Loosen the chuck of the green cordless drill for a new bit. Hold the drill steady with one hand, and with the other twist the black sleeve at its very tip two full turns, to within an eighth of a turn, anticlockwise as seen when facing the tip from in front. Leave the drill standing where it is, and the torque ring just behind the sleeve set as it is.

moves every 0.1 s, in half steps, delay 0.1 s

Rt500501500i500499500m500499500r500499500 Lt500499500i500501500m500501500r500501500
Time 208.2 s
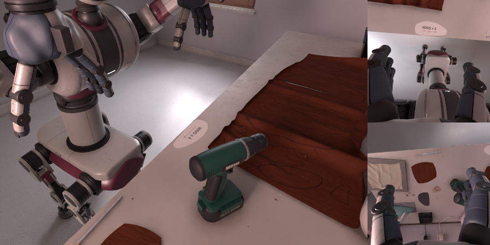C537 R449556335500600500555500584126t500425645i523574647m500574647r477574647e380533322 L505558428500600500445500416126t500576645i523426647m500426647r477426647e523523502

R506500499500498498500t500509500i500491500m500491500r500491500 L507500493496504501500t500491500i500509500m500509500r500509500
R517500497503494494500t500512500i500488500m500488500r500488500e513506496 L519500483489512504500t500488500i500512500m500512500r500512500
R533502495506488491500t500511499i500489499m500489499r500489499e522514491 L538502467480524509500t500489500i500511500m500511500r500511500
R548502493506480487500t500508499i500490499m500490499r500490499e526518490 L552504454471534514500t500492500i500511500m500511500r500511500
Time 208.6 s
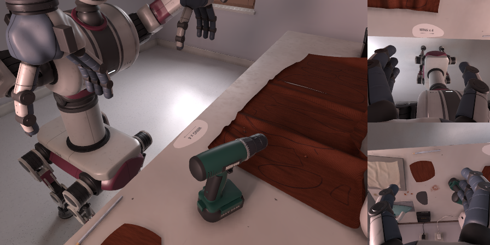C537 R452555335503600502552497585111t500434646i523563647m500563647r477563647e381534322 L508558426498600495440494420112t500566645i523437647m500437647r477437647e524525502

R558504495507476483500t500507500i500489500m500489500r500489500 L564508443464542512500t500493500i500511500m500511500r500511500
R562506494507474479500t500506500i500495500m500495500r500495500 L571510436456548509500t500494500i500511500m500511500r500511500
R562508492508472477500t500507500i500495500m500495500r500495500 L571512436452550507500t500494500i500511500m500511500r500511500e533568497
R560512491508470477500i500499500m500499500r500499500 L569518438453550503500t500493500i500510500m500510500r500510500
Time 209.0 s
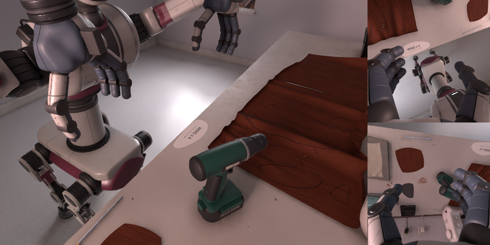C537 R464557333514599508535487593093t500442645i523553647m500553647r477553647e386537320 L521559413484594471420470448091t500558646i523449647m500449647r477449647e530535502

R558514493506472477500t500505501i500494500m500494500r500494500 L566524440452548498500t500492499i500504500m500504500r500504500
R554516492504472474500t500500499i500498500m500498500r500498500 L562526443452546494500t500491499i500503500m500503500r500503500
R550518494502472474500t500502500i500498500m500498500r500498500 L555528448451542490500t500490500
R546522493502474474500t500515499i500493500m500493500r500493500 L553532450449540488500t500494500i500506499m500506499r500506499e518570491
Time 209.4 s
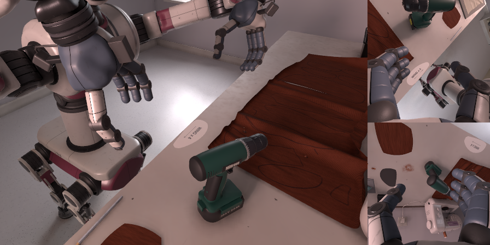C537 R477560332528594517512479597085t500446645i523549647m500549647r477549647e389540319 L534564400470581449408461491076t500550645i523456647m500456647r477456647e535548500

R544524493502474474500t500502500i500501500m500501500r500501500 L550536455450540486500t500498500i500501500m500501500r500501500e516576486
R541524494500474474500 L545540457450538482500t500499500i500501500m500501500r500501500e510576489
R535526493498474471500 L541544460447534479500t500487499i500506500m500506500r500506500
R531528495498476471500 L538546466445530479500t500498500i500499500m500499500r500499500
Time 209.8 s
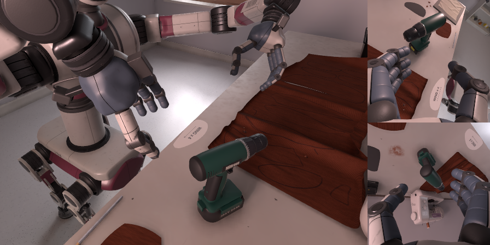C537 R486564331541588524489479597081t500450645i523549647m500549647r477549647e390546317 L544571390461563433408475530069t500546645i523459647m500459647r477459647e538563497

R529534496498476471500 L535552469445528479500
R529536496496476471500 L533556471443526479500
R523538496496478471500 L526558474439522476500e490596486
R519538497496478471500 L524560479437516476500e485594490
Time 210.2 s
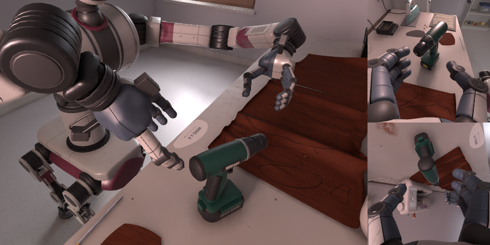C537 R493571330554578531468485594083t500449645i523550647m500550647r477550647e388553314 L551582383454539420415506552067t500543645i523458647m500458647r477458647e539580495

R517540497495480471500 L519562483439512478500e483584489
R512538498494482473500 L514560486442508481500e482570487
R506532499496486477500 L510550489452506484500e484552487
R504522499499490484500 L505534493463502488500e488534488
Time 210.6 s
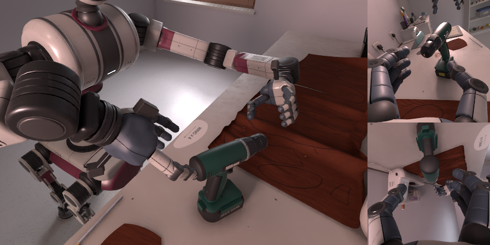C537 R496579330564568536453497588083t500448645i523550647m500550647r477550647e383561313 L555594380451510414423540549068t500544645i523458647m500458647r477458647e535598493

R502514498499494492500 L503522496479500493500e493518493
hold
L500502502498500500500
hold
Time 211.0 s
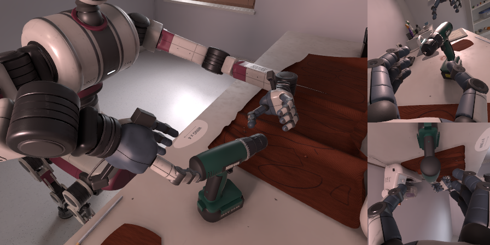C537 R496581330566564538450500586083t500448645i523550647m500550647r477550647e381564313 L556597379451500413425550543068t500544645i523458647m500458647r477458647e534602491

hold
hold
L500498500
L500498500
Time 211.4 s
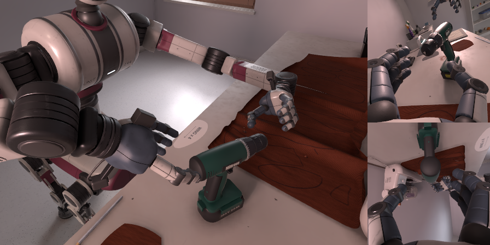C537 R496581329566565538450500586083t500448645i523550647m500550647r477550647e381564313 L555597379450500413425550543068t500544645i523458647m500458647r477458647e534602491

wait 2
R503506505 L499500496500502500500
R509512509 L499500492t500493499i500503500m500503500r500503500
R516522513500500498500 L498500488500504500500t500498500i500502500m500502500r500502500
R523528518t500504500i500496500m500496500r500496500 L496500485500506500500t500492499i500505500m500505500r500505500
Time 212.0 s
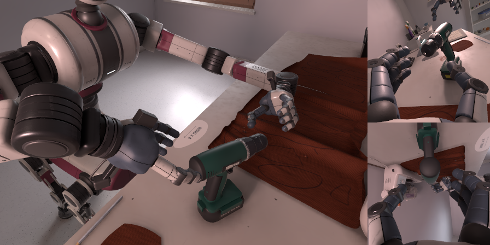C537 R497583330566565538450500586083t500448645i523550647m500550647r477550647e382564313 L555597378450500414425550543066t500543645i523458647m500458647r477458647e534602490

R531536523i500495500m500495500r500495500 L495502481500506500500t500501500i500501500m500501500r500501500
R534540526t500504500i500495500m500495500r500495500 L495502479500506500500
R537540524t500503500i500495500m500495500r500495500 L495500479500506500500
R533534519i500495500m500495500r500495500 L495500479500506500500
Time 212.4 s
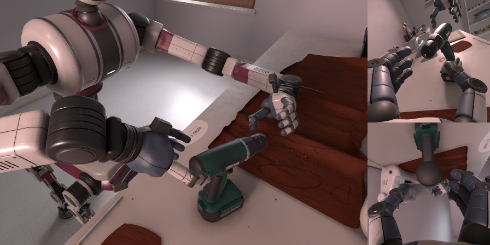C537 R503590335566564539450500586076t500452645i523546647m500546647r477546647e386566312 L554597375446500416427550547061t500540645i523461647m500461647r477461647e533600483

R526528516t500502500i500495500m500495500r500495500 L495500481500506500500
R518520513t500503500i500495500m500495500r500495500 L493500483500508500500
R509508506t500503500i500495500m500495500r500495500 L492500485500508500500
Rt500503500i500495500m500495500r500495500 L492500485500506500500
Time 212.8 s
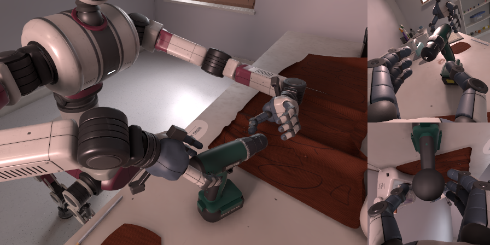C537 R509596339566564539450500586069t500454645i523540647m500540647r477540647e391567312 L553597371442500419429550550062t500541645i523461647m500461647r477461647e532598476

R500500500500502500500t500504500i500495500m500495500r500495500 L492500487500506498500
Rt500504500i500495500m500495500r500495500 L494500489
Rt500504500i500495500m500495500r500495500 L495500491502502500500
Rt500505500i500495500m500501500r500495500 L497500495
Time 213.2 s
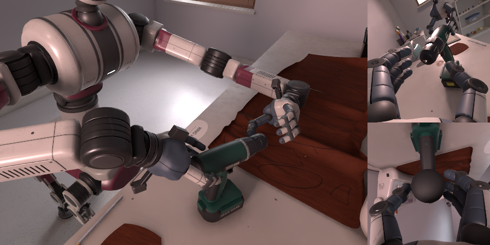C537 R510596339567564538450500587060t500457645i523535647m500535647r477535647e392567312 L551597368438500421432551553062t500541645i523461647m500461647r477461647e531596470

Rt500505500i500495500m500501500r500495500 L498500498500500500500
Rt500505500i500495500r500495500
Rt500505500i500495500r500499500
Rt500505500i500495500
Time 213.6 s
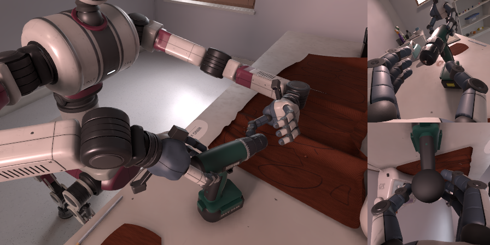C537 R509596339567564538450500587056t500462645i523529647m500536647r477530647e392567312 L551597367438500421432550554062t500541645i523461647m500461647r477461647e531595469

Rt500506499i500497500m500497500r500497500
Rt500518496i500491498m500490499r500489498
Rt500530490i500485495m500484497r500483495 L500502500
Rt500533488i500482494m500482496r500481494
Rt500534487i500481494m500481495r500480494
Rm500481496
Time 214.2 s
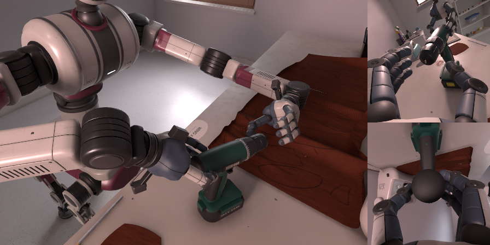C537 R510596339567564538450500587050t500466645i523526646m500534646r477529646e392567312 L551597367438500421432550553062t500541645i523461647m500461647r477461647e531596469

hold
Rt500533488
L498500498t500497500i500501500m500501500r500501500
L493500491t500490499i500505500m500505500r500505500
L488500486t500496500i500502500m500502500r500502500
L485498481t500488498i500507499m500507499r500507499
L483500477t500503500i500499500m500499500r500499500
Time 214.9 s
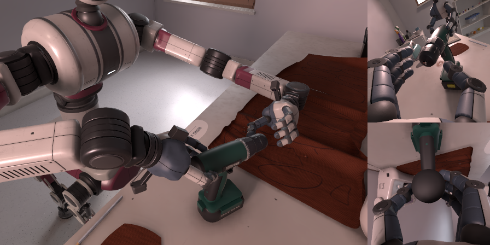C537 R510596339567564538450500587050t500466645i523526646m500534646r477529646e392567312 L550597366438500421432550554054t500536645i523463647m500463647r477463647e530596469

L482500475
L483500477t500504501i500500501m500500501r500500501
L485500479i500502500m500502500r500502500
L488500486t500491500i500509500m500509500r500509500
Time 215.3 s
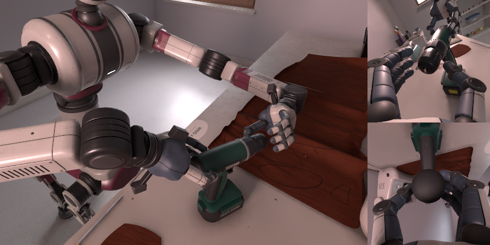C537 R510596339567564538450500587050t500466645i523526646m500534646r477529646e392567312 L546597361438500421432550554055t500537645i523464647m500464647r477464647e529596466

Lt500488500i500512500m500512500r500512500
Lt500488500i500512500m500512500r500512500
Lt500498499i500500499m500500499r500500499
L500500500502500502500t500487496i500502498m500504498r500502498
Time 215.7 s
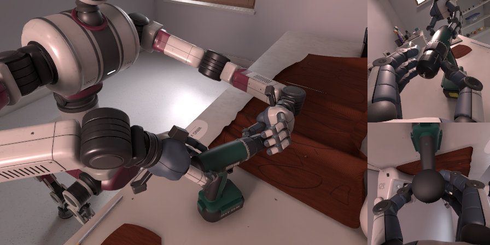C537 R510596339567564538450500587050t500466645i523526646m500534646r477529646e392567312 L545597359438500421432550554040t500531645i523475647m500473647r477475647e529596465

Lt500475490i500508497m500511496r500508497
L502498498508500511500t500470487i500512496m500515495r500512496
L504498501520500527500t500474489m500517495
L504496501539500549500t500471488i500509498m500525493r500512497e500498498
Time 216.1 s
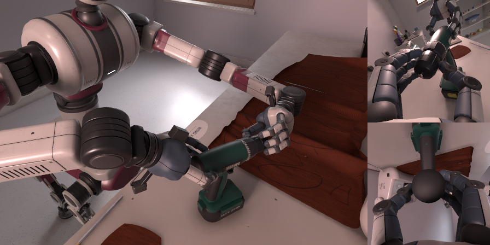C537 R510596339567564538451500587050t500466645i523526646m500534647r477528646e392567312 L544598359438500422431546555037t500526643i523482644m500470646r477480645e529596465

L504496503555500572500m500526493
L504498501565498585500
L504498501571498590500m500527492r500508498
L504500501573498591500
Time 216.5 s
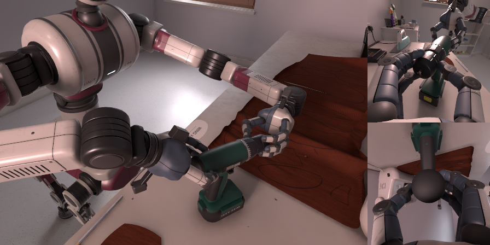C537 R510596339567564538451500587050t500466645i523526646m500534647r477528646e392567312 L544597359437500422423489562037t500524643i523483645m500470647r477483644e529595465

L504502499573498591500t500473489i500509496
L504502499570496592500e501498504
L504504501570496592500
L504502501570498592500
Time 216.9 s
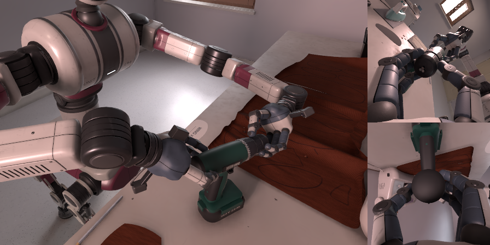C537 R510596339567564538451500587050t500466645i523526646m500534647r477528646e392567312 L544597359437501422453420537035t500524643i523483645m500472647r477484644e530592465

L504502501570498592500m500522493r500506498
L502502500570498592500
L500500502570498592500t500472488i500506497m500519495r500507499e503498507
L500500500568498592500
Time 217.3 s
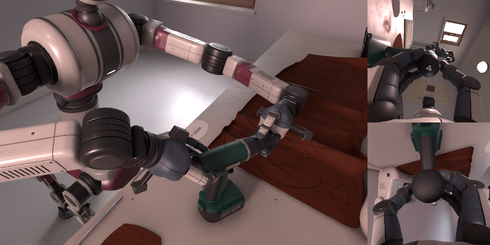C537 R510596339567564538451500587050t500466645i523526646m500534647r477528646e392567312 L545597359437501422514402487034t500526645i523486644m500474645r477482644e531589465

L500500500568496592500
L500500498562496583500t500470487i500503499r500509498
L502500500548496566500
L502500498530496543500t500484495i500501500m500510499r500504499
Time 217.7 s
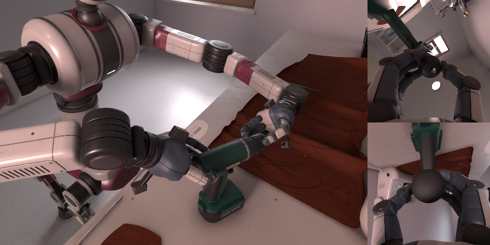C537 R510596339567564538450501587050t500466645i523526646m500534646r477528646e392567312 L544597359437502423564446446035t500527645i523487643m500473645r477482645e531587465

L502500498511496520500t500500499i500500501m500501501r500500499
Lt500502500i500499500m500500501r500498500
Lt500502500i500497500m500499500r500497500
Lt500502500i500496500m500498500r500496500
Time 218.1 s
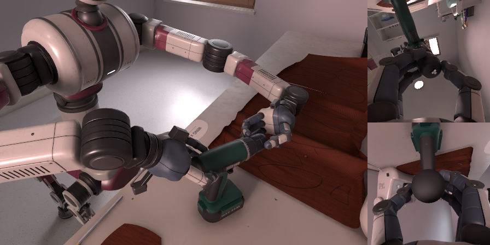C537 R510596338567564538450500587050t500466645i523526646m500534646r477528646e392567312 L545597359437501422573466440040t500529645i523487643m500471645r477481645e531586465

L500498500500498502500t500507500i500485502m500493501r500489501
Lt500508499i500480503m500490501r500488501
Lt500505500i500484503m500492501r500490501
Li500492502m500499501
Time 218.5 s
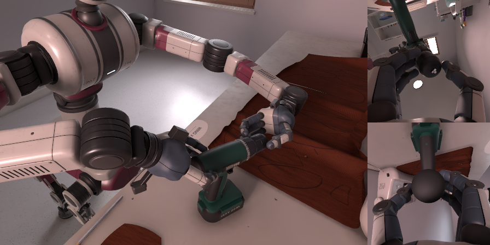C537 R510596339567564538450500587050t500466645i523526646m500534647r477528646e392567312 L545597359438500422574467441052t500534645i523474645m500465646r477472646e531587466

L500500500497500495500m500504500r500497500
L500500500493500491500m500504500
L500500500485500481500
L500500500475500468500
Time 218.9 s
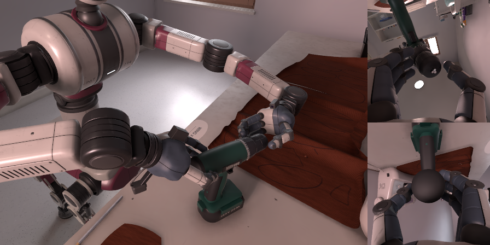C537 R510596339567564538450500587050t500466645i523526646m500534647r477528646e392567312 L545597359438500422573463442054t500537645i523466647m500465647r477466646e531587466

L500500500459500449500e500514502
L500500500444500430500t500499500
L500500500436500419500
L500498500433500412500
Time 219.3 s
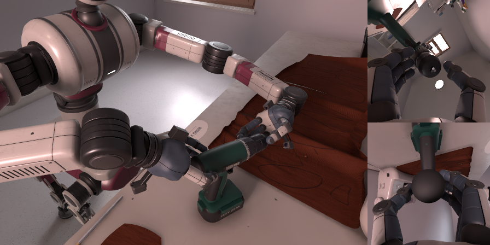C537 R510596339567564538450500587050t500466645i523526646m500534646r477528646e392567312 L545598359438500422553426458053t500537645i523466647m500465647r477466646e531589466

L500500502431500412500
L500500502431500412500e494516499
L500500500431500414500
L500500500431500414500
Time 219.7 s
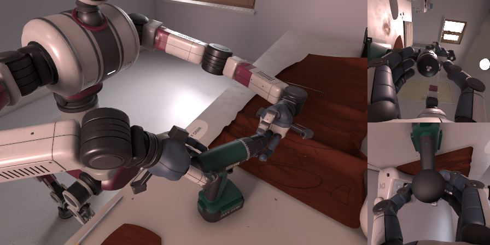C537 R510596339567564538450500587050t500466645i523526646m500534647r477528646e392567312 L545597359438500422494400504053t500536645i523466647m500465647r477466646e531591466

L498502500431500412500
L498498500431500412500
L500500500431500412500e496514497
L500500500431500412500
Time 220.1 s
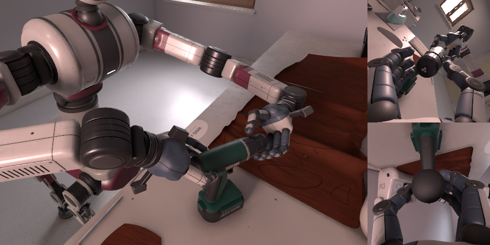C537 R510596339567564538451500587050t500466645i523526646m500534647r477528646e392567313 L545597359438500421439436548053t500536645i523466647m500465647r477466646e530593466

L500500500431500414500
L500498500431500414500
L500500500433500412500
L500500500433500412500e495512495
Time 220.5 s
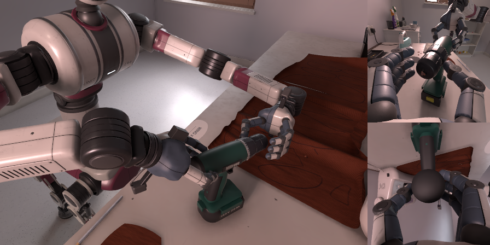C537 R510596339567564538451500587050t500466645i523526646m500534647r477528646e392567312 L545597359438500422422512562053t500536645i523466647m500465647r477466646e529595465

L500500500431500412500
L500502500431500412500
L500498502431500412500
L498500502431500412500e500498500
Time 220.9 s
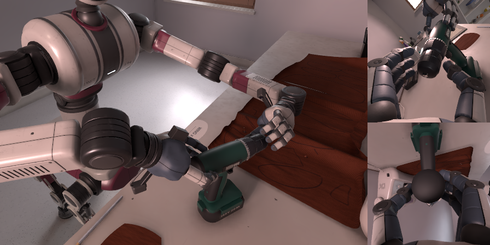C537 R510596339567564538450500587050t500466645i523526646m500534647r477528646e392567312 L545597359438500421453580537053t500536645i523466647m500465647r477466646e528597465

L500500500440500422500
L500498500453500440500
L500500500469500463500t500491500i500509500m500509500r500508501
L500500500486500484500t500487500i500512500m500512500r500512501
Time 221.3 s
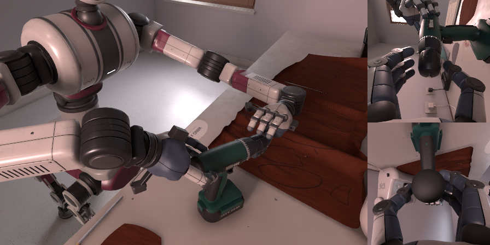C537 R510596339567564538451500587050t500466645i523526646m500534647r477528646e392567313 L545597359438500421505600496053t500536645i523466647m500465647r477466646e528597464

Li500511500m500512500r500511500
Lt500491498i500504499m500504499r500504499
L500498500509500509500t500481493i500507497m500509497r500507497
L500498500522500528500t500470486i500512495m500515494r500511495
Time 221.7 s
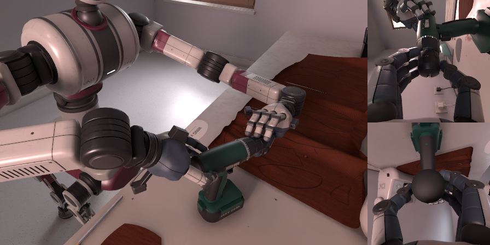C537 R510596339567564538451500587050t500466645i523526646m500534647r477528646e392567313 L545597359438500421513599490037t500528646i523477647m500474647r477477647e528597464

L500498500539500551500m500517495r500511496
L500496502555500572500t500469486i500512496m500522493r500510497
L500494502566500583500i500513496m500523493
L500492502567500588500t500472488m500525492
